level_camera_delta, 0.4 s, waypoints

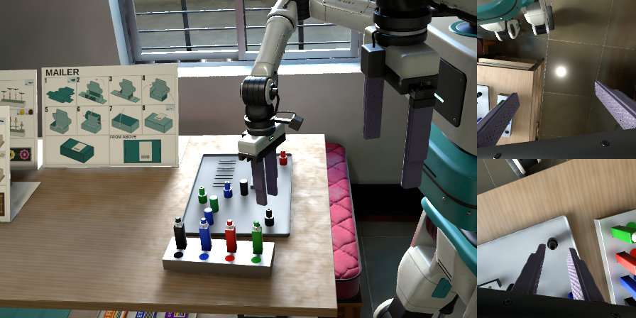R 19 718 1050, 3 100 -6, -56 -3 -83, 37. L 188 391 661, 0 100 0, 16 0 -99, 128. Base. Camera 1591, -3 51 86, 100 7 0

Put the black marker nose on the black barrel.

R503570505506497503500 L500500500
